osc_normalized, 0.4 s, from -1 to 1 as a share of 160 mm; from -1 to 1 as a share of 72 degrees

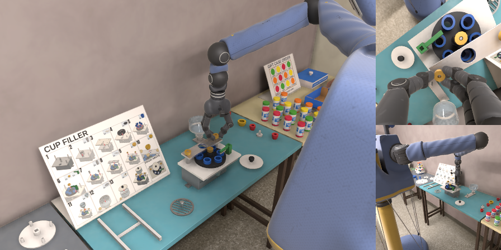R 682 -236 171, 0 0 -100, 60 80 0, 14, tips 0 -20 176, 15 17 177, -15 17 178. Base. Camera -128 696 961, 62 -59 -52, -69 -72 -1

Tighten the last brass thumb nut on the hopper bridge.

[-0.008, 0.008, -0.002, 0.004, 0.001, -0.570, 0.99, 0.000, -0.043, 0.014, 0.000, 0.046, 0.012, 0.000, 0.046, 0.014, 0.000, 0.000, 0.000]
